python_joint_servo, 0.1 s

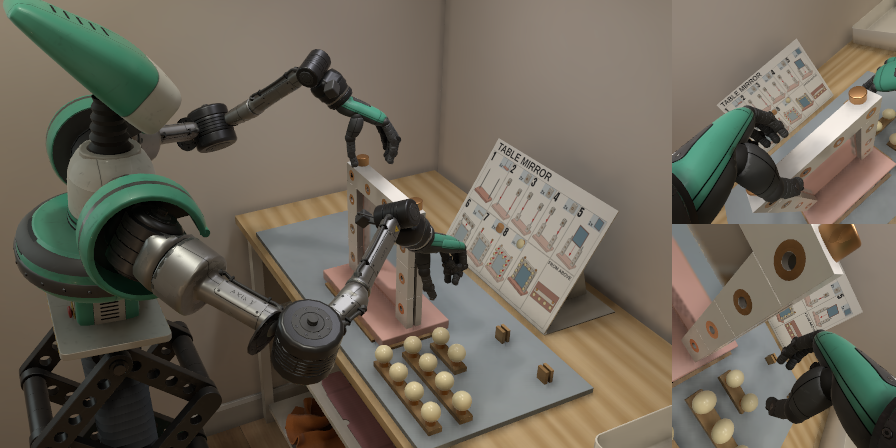R joints 63 54 -57 104 49 -66 19, 577 -220 187, 12 -18 -98, 91 41 4, 47, tips 15 15 125, 24 77 126, 6 77 126, -10 40 66, -22 39 60. L joints 78 27 -48 98 56 -90 43, 556 37 352, -2 -17 -99, -97 25 -2, 58, tips 15 -10 124, 21 -83 125, 4 -83 125, -13 -84 122, -27 -86 109. Torso joints 265. Base. Camera -106 -1275 1026, 35 80 -49, 91 -41 -2
right.servo_j([1.100, 0.946, -1.003, 1.823, 0.854, -1.148, 0.327])
right.gripper.move(0.047)
right.move_thumb(0.015, 0.015, 0.125)
right.move_index(0.024, 0.077, 0.126)
right.move_middle(0.006, 0.077, 0.126)
right.move_ring(-0.010, 0.040, 0.066)
right.move_little(-0.022, 0.039, 0.060)
left.servo_j([1.363, 0.475, -0.840, 1.708, 0.970, -1.572, 0.742])
left.gripper.move(0.058)
left.move_thumb(0.015, -0.010, 0.124)
left.move_index(0.021, -0.083, 0.125)
left.move_middle(0.004, -0.083, 0.125)
left.move_ring(-0.013, -0.084, 0.122)
left.move_little(-0.027, -0.086, 0.109)
torso.move(0.265)
base.move(0.000, 0.000, 0.000)

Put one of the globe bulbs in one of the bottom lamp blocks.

right.servo_j([1.110, 0.794, -1.088, 1.648, 0.809, -1.216, 0.246])
right.gripper.move(0.046)
right.move_thumb(0.015, 0.016, 0.125)
right.move_index(0.024, 0.077, 0.125)
right.move_middle(0.006, 0.078, 0.125)
right.move_ring(-0.010, 0.041, 0.066)
left.servo_j([1.357, 0.382, -0.913, 1.693, 0.808, -1.614, 1.012])
left.move_index(0.021, -0.084, 0.125)
